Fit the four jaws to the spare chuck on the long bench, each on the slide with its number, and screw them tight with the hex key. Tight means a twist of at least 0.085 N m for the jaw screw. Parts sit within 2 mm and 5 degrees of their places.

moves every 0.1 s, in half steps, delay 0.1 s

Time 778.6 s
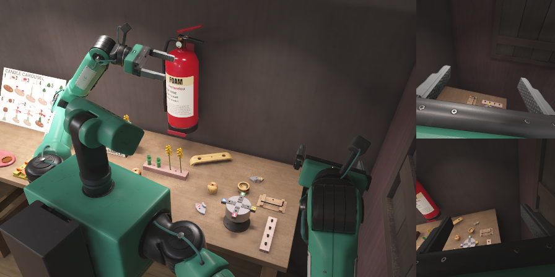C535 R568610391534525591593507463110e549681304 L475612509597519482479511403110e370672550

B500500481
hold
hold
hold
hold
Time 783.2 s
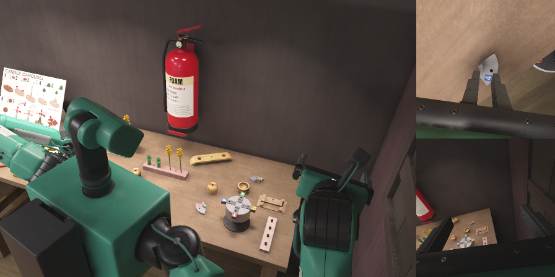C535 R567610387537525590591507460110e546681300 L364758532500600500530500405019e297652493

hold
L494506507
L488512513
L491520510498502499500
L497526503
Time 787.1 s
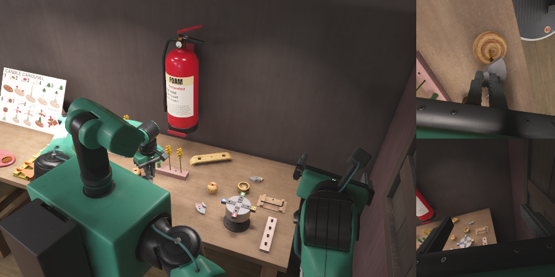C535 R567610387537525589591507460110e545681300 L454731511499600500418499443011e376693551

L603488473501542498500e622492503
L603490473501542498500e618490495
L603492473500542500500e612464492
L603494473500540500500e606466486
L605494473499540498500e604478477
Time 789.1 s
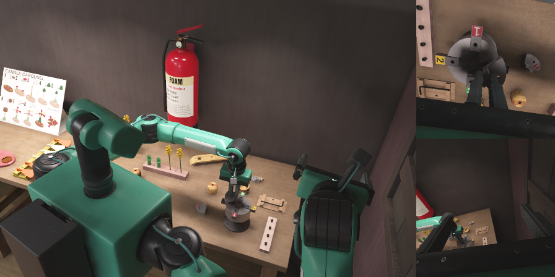C535 R567610387537525590591507460110e546681301 L531735492499600500407499536011e447686531

L494496498
hold
L496496499
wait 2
L504500495
L511506491
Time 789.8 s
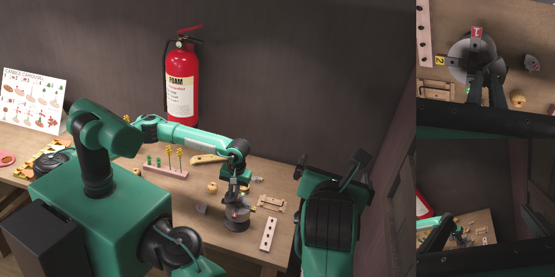C535 R567610387537525590591507460110e546681301 L531735491499600500407499536011e447686531

L508516492
L501522496
L496522501
L496516501
hold
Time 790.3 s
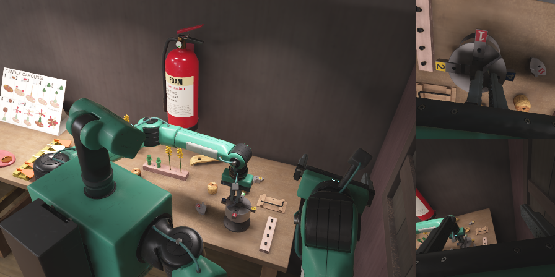C535 R567610387537525590591507460110e546681301 L533739490500600500407499536011e448688529

hold
hold
hold
L496498501
L496490501
hold
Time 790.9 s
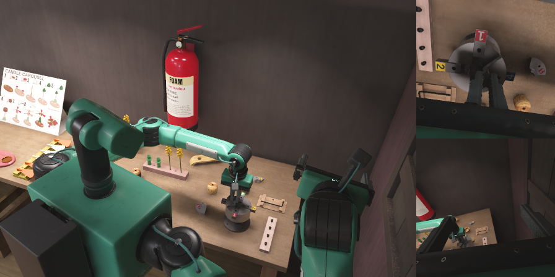C535 R568610387537525590591507460110e546681301 L533739490499600500407499536011e448688530

hold
hold
L498496499
hold
L498498499501502498500
L498502499
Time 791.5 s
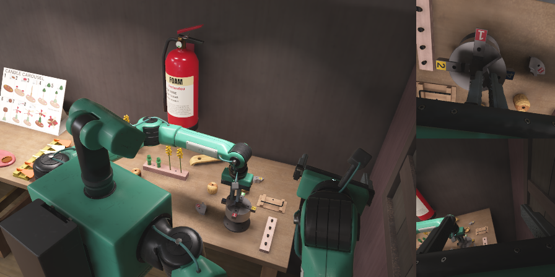C535 R567610387537525590591507460110e546681301 L533738490500600500407499536011e448688530

L498506501
L496508499
L496506499
hold
hold
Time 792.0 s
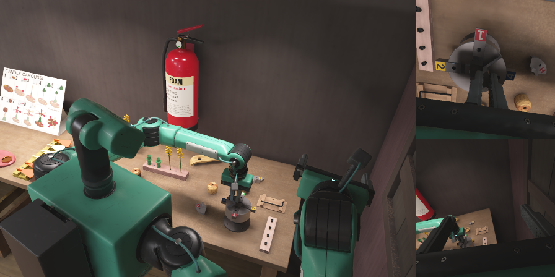C535 R567610387537525590591507460110e546681301 L533740490500600501407500537011e448689530

hold
L498500499500500500510
L498500499500500500508
hold
hold
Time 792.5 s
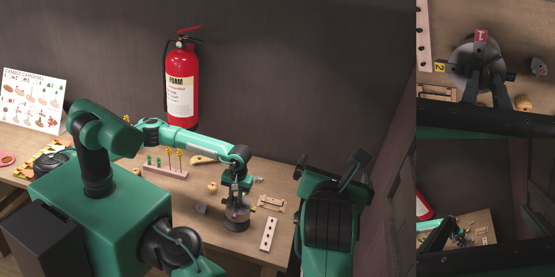C535 R567610387537525590591507460110e546681301 L533740491500600500407500536019e448689530

hold
hold
L496476501500498500500
L493458502501494498500
L479454509502478494500
L461462514500462492500
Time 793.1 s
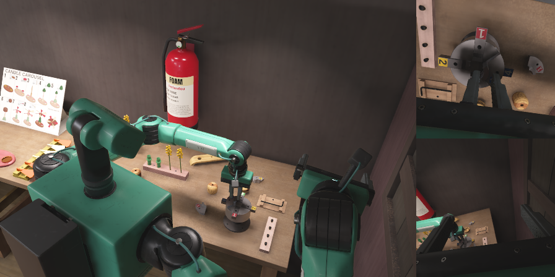C535 R568610387537525590591507460110e546681301 L531734491501600501404501530019e446685531

L444470522500448485500
L432480527501440482500
L430488528499436481500e424516543
L432490527497436481500
L435494525497436481500
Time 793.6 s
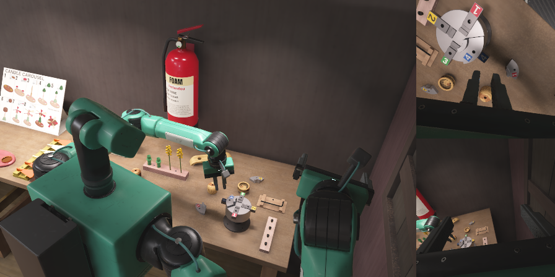C535 R567610387537525590592507460110e546681300 L515729498516599506404517477019e427687543

L435498525495436480500
L437498526493436481500
L437500526490436483500
L437500526490436485500
L437502526490436485500
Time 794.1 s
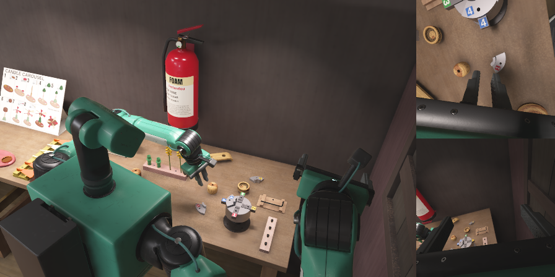C535 R567610387537525590592507460110e546681300 L499729505527595513438528427019e407692549

L437502526487436486500
L435506523485436487500
L435506523484434489500
L435506523484434491500
L437506526484436491500
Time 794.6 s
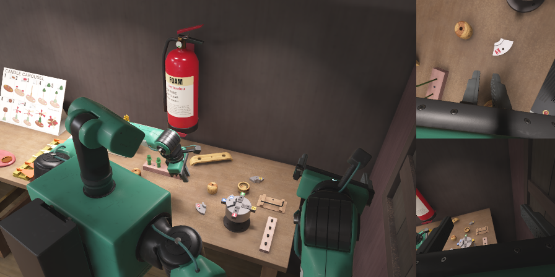C535 R567610387537525590592507460110e546681300 L482731512529594518494520402019e389699550

L437508526486436490500
L437510524486434490500
L438510522484434489500
L437510524484436489500
L435510523486436490500
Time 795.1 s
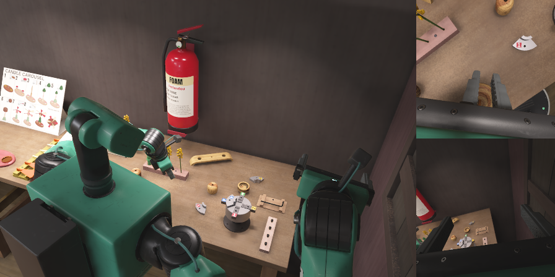C535 R567610387537525590592507460110e546681300 L466733519527594521552505415019e371704548

L435512523486436492500
L435514523485434494500
L435516523485434496500e436500484
L433518523483436495500
L434520521482436497500
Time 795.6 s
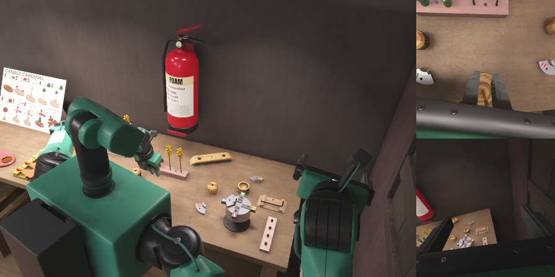C535 R567610387537525590591507460110e546681300 L449738525519596522591491460019e353705543

L434522521482436499500
L434524521481436501500
L434526521481436503500
L434530521480436505500
L434536519480436505500
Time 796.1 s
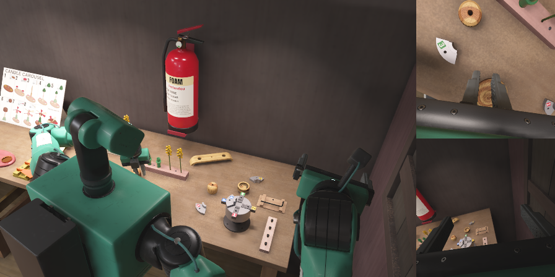C535 R567610387537525590591507460110e546681300 L432745531508599513598490520019e336704536

L437544518482436505500
L444552515482438505500
L460552510486448504500
L476544504491462504500e486498490
L489526501495480503500
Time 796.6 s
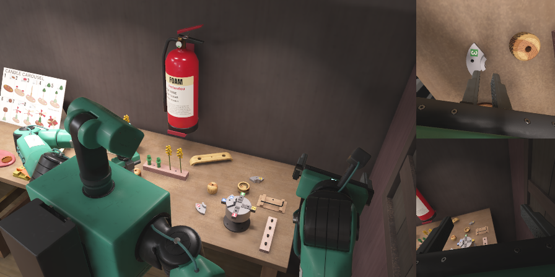C535 R567610387537525590591507460110e546681300 L419758535500600500574500567019e326703530

hold
hold
hold
hold
L493504502
L488510505502498499500
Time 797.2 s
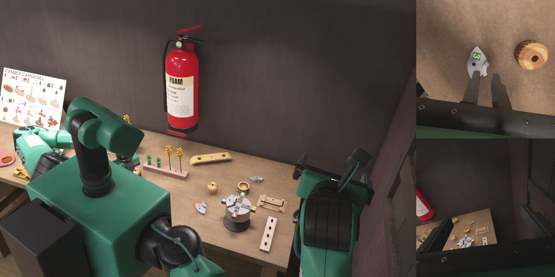C535 R567610387537525590591507460110e545681300 L419759535500600500574500567019e326702530

L491516504
L496522501500500500500
L498524499
L498524499
L499514498
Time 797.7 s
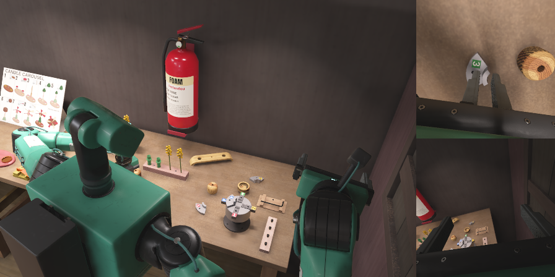C535 R567610387537525590591507460110e545681300 L418765536500600500574500568019e325704529

hold
hold
hold
L500498500500500500481
hold
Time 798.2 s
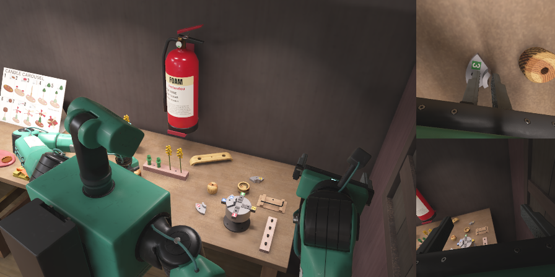C535 R567610387537525590591507460110e545681300 L418766535500600500574500568011e325704529

hold
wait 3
L500476500501506498500
L507450498504516499500
L527426491514530496500
L552416485521544491500
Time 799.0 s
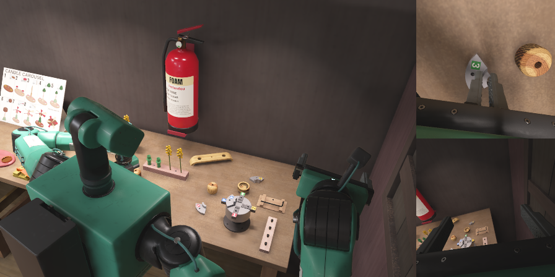C535 R567610387537525589591507460110e545681300 L419759535501600503579498562011e327703530

L574420479528552489500
L590430475530556488500
L597442471530558488500e588518543
L602448470528560489500e592514542
L603454466527562493500e601512539
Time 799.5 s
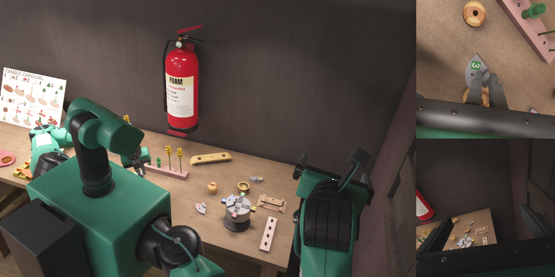C535 R567610387537525589591507460110e546681301 L441741529517596524597479513011e347707541

L603460464524562496500e607508534
L604466463519564499500e610502529
L604468461515564504500e613496525
L603472460514564508500e617488520
L603476460516564511500e614482515
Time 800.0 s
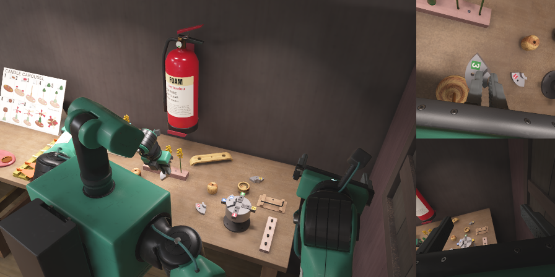C535 R567610387537525589591507460110e546681300 L470731520532591526587482454011e377706548

L603478460516564509500e610480508
L603480458516564511500e612472502
L601484458513564514500
L601486460510562517500
L601490460506562522500
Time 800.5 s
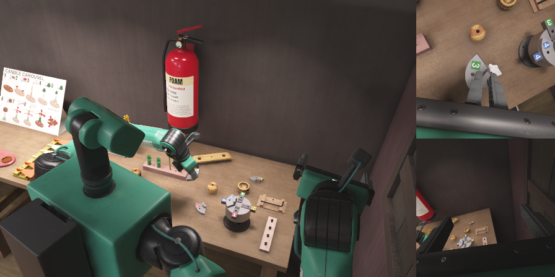C535 R567610387537525589591507460110e546681300 L498727509534592517546500411011e407699548

L598494461505560526500
L596496460502560530500
L594500460499558533500
L594508460497554532500
L587516462496550528500
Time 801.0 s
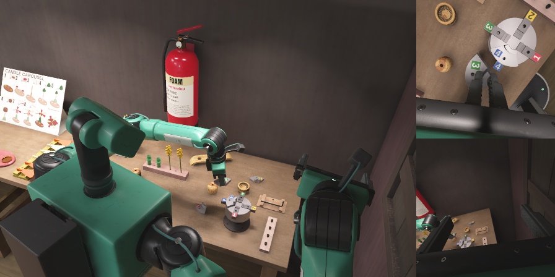C535 R567610387537525589591507460110e546681300 L525727498513599504492505401011e440690535

L564522472497538520500
L537526485497526512500
L514518496498514506500
hold
hold
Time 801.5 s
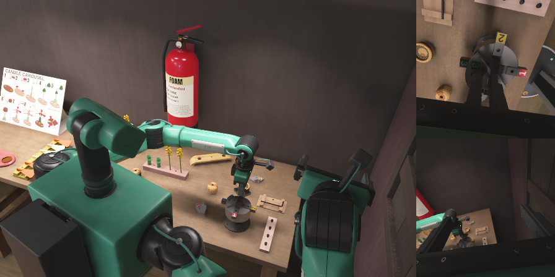C535 R567610387537525590591507460110e546681301 L538732493499600500465499406011e452689526

hold
L496498499
L494502498499500498500
L494510500
L496516501
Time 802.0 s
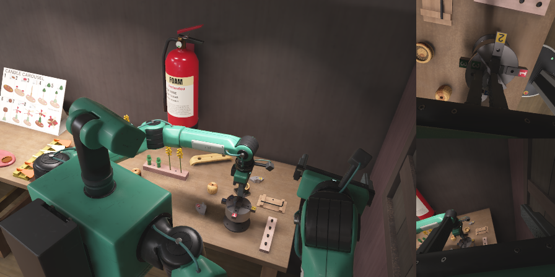C535 R567610387537525590591507460110e546681301 L538733493500600499465499406011e451690527

L498520501
L498520499
L496516499
L496510499
L496508499
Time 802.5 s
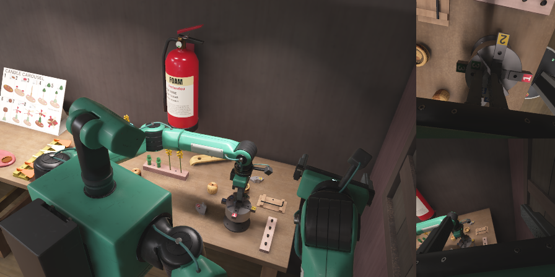C535 R567610387537525590591507460110e546681301 L538739493500600499465499406011e451693526

L498506499
L498504499
hold
hold
L496500499500500500510
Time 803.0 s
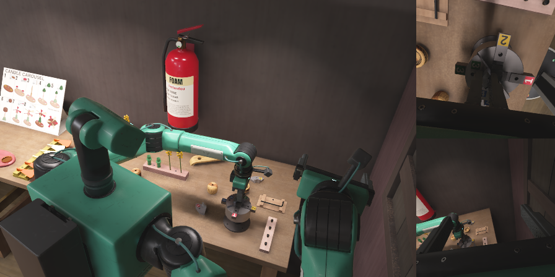C535 R567610387537525590591507460110e546681301 L538740493500600499465499406011e451693526

L496500499500500500508
hold
hold
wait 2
R486508519497498497460 L498474501500498500500
R476520541495494496460 L495448503502498499500
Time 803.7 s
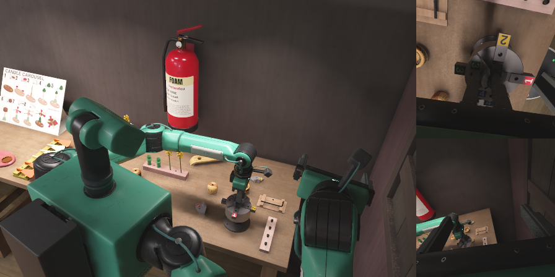C535 R567611388537525590592506461102e546681301 L538739493500600499466499406019e451693526

R463532565491490493460 L484422514506494493500
R455542579488488490460 L467410528511490491500
R451548588484486489460 L450414544511488489500e456462540
R452548588484486489478 L437428555512486487500e439472547
R455552587484486491500 L428444565514486487500e425476552
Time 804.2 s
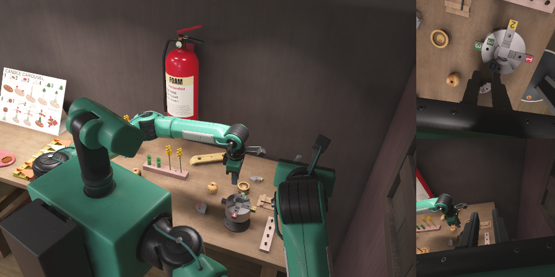C535 R557623409529533590595495471019e552678305 L528718502508599509475511404019e441682535

R455552587484484491500 L423452568514486485500e415480551
R455554585482484491500 L420462569513484485500e410488548
R454554583482484491500e569482580 L418468571513484485500
R454556583482486491500e581492604 L417474572513486483500
R458558584481486493500 L417478574513486483500
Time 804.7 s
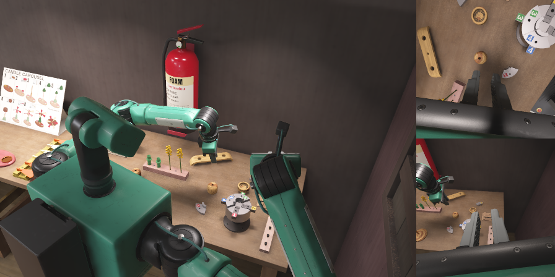C535 R545638432520546587598483486019e570673325 L508709521521595523491526404019e416679548

R456558583481484493500 L417482574513484483500
R455560581479484492500 L415484574513486483500
R456560577479486492500e552498635 L416484572511486482500
R454562576479486492500e536494631 L415488574511488484500
R454564574479486494500e528500624 L414492571511488484500
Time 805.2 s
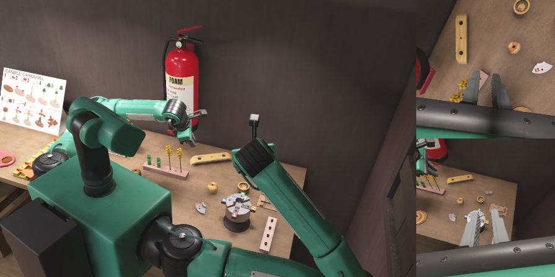C535 R535655454512560579597476504019e585672359 L486705541531587537508536407019e385681553

R454566574477486494500e519500626 L416492570509490484500
R457568571477486494500e510506621 L432496558506492487500
R458568569476486495500 L451498542505494491500
R461572566476488497500 L474498520
R461576564476488495500 L491498504
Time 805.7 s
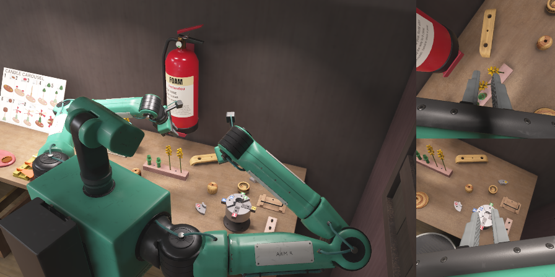C535 R522676476505577563594475523019e588674391 L470704554538582544518540410019e362683550

R460578562476488495500
R462578560476488497500 L501498498
R464580556476488497500
R465584552476490497500
R466586549476490497500
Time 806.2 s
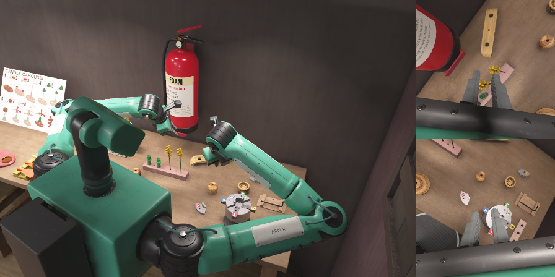C535 R514696490502589546590479537019e582681415 L470704554537582544518540410019e362683550

R468588547476490497500
R471592544477492500500
R474594541477492500500
R476598533477492500500
R478598527478494498500
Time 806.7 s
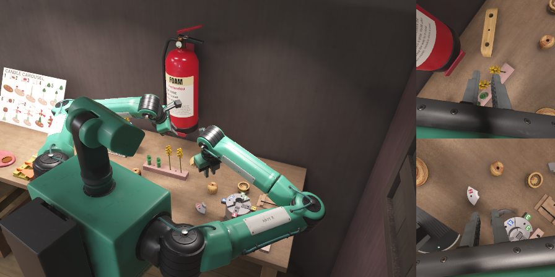C535 R506722502500597525587487548019e574692431 L470704554537582544518540410019e362683550

R481600522478494498500
R484602519479494500500
R489604511481496501500
R493600504482496499500
R496582499485498500500
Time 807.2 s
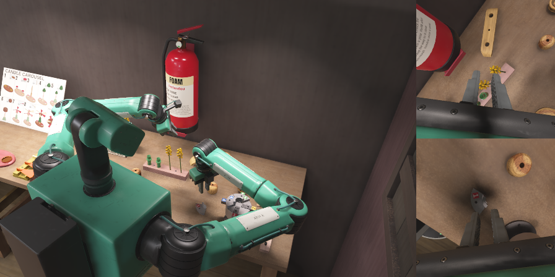C535 R502750507500600505584497554019e567704438 L470704554537582544518540410019e362683550

R497560497489498501500
R499532496
hold
hold
hold
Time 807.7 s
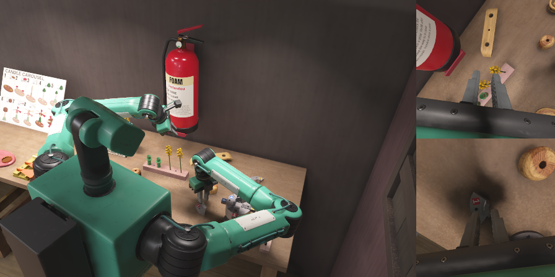C535 R502758507500600500584500555019e565708438 L470704554537582544518540410019e362683550

hold
hold
L501498496
R501496496 L504498495
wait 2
R499498498
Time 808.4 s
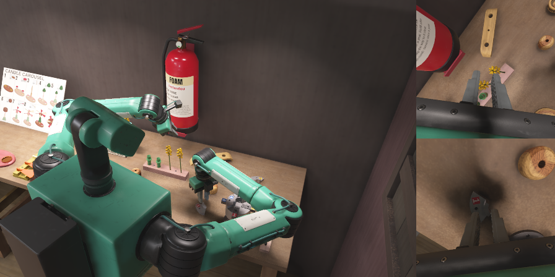C535 R502758506500600500584500555019e565707438 L471704554537582544518540410019e363683550

hold
R501508496
R505526497498502499500
R505538495
R503540497
R501528496
R501512498
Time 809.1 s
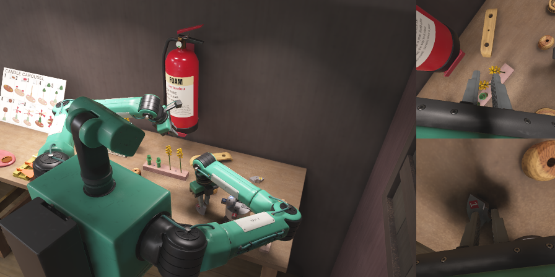C535 R503766506500600499584500554019e565711437 L471704554537582544518540410019e363683550

hold
hold
hold
R499498498502500501481
hold
hold
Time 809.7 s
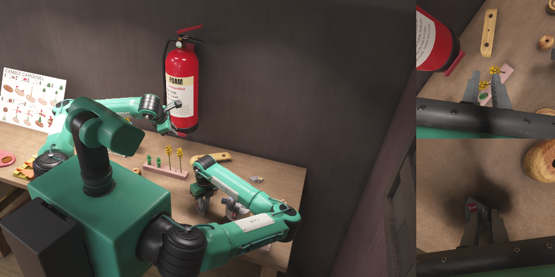C535 R503767506500600500584500554011e565712437 L471704554537582544518540410019e363683550

hold
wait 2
R501476496500498500500
R503452497500492500500
R508424494500484500500
R513406489501476498500
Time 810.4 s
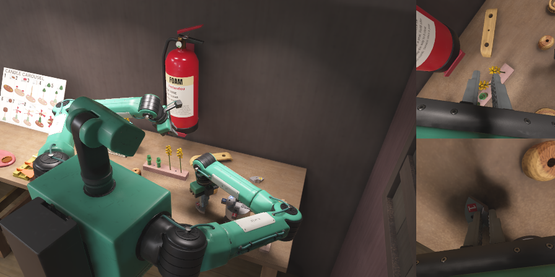C535 R503761506500600500582500557011e566707437 L471704554537582544518540410019e363683550

R524398480501470498500
R537404473500468500500
R550414464500466500500
R560426457500466500500
R570442449500466500500
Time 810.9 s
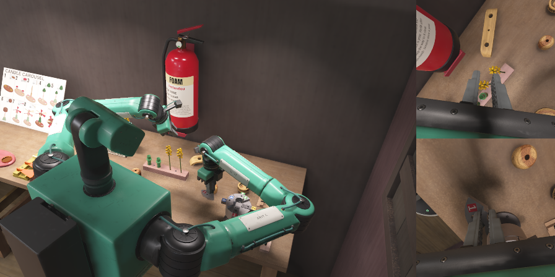C535 R514735498501600501560499580011e575693429 L471704554537582544518540410019e363683550

R575456446500468500500
R578478445498470499500
R575496448498472499500
R556516462500480500500
R532524476501488498500
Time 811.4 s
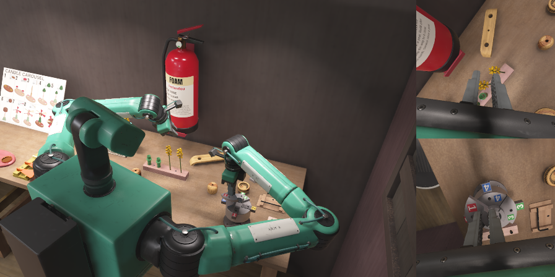C535 R532730486500600501538499592011e584690408 L471704554537582544518540410019e363683550

R511518489501494498500 L498498499
hold
hold
hold
R501508498498500501500
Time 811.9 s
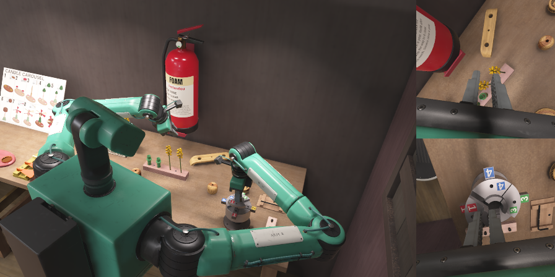C535 R535733485501600502535498594011e584691406 L471704554537582544518540410019e363683550

R500520500
R500526500
R498524499
R499518498
R499510498
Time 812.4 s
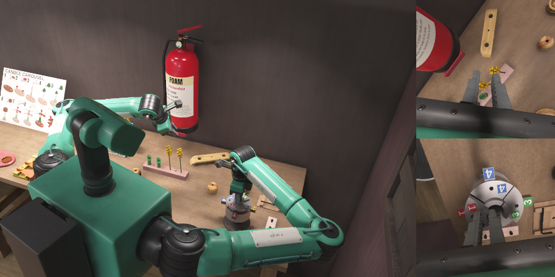C535 R535740485500600500535500594011e584694406 L471704554537582544518540410019e363683550

R499508498
R499508498e499498502
R499504498
hold
hold
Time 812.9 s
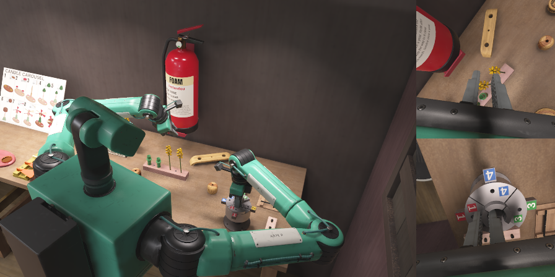C535 R535742485500600501535499594011e584694406 L471704554537582544518540410019e363683550

R498500499500500500510
R498500499500500500508
hold
hold
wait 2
R499476498
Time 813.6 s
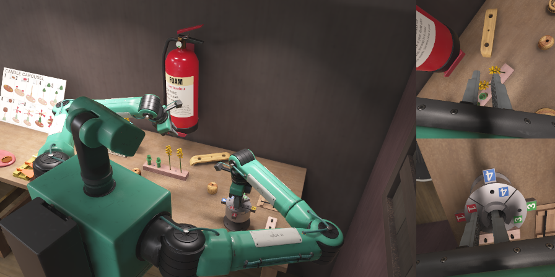C535 R535742485500600500535500594019e584694406 L471704554537582544518540410019e363683550

R501456502502500499500
R511448522512498493500
R521456545524494488500
R535468576541490480500
R545480598551488475500
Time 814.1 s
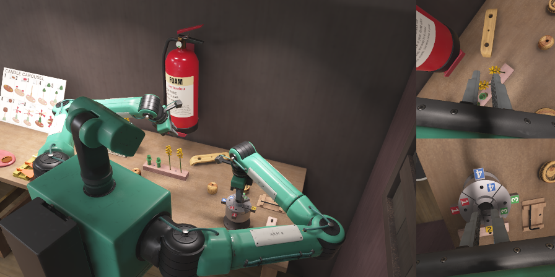C535 R538732492506599513531486594019e584690407 L471704554537582544518540410019e363683550

R549492607549488474500
R548502609540488476500
R547514607524486482500
R547522600508486488500
R544532595498488493500
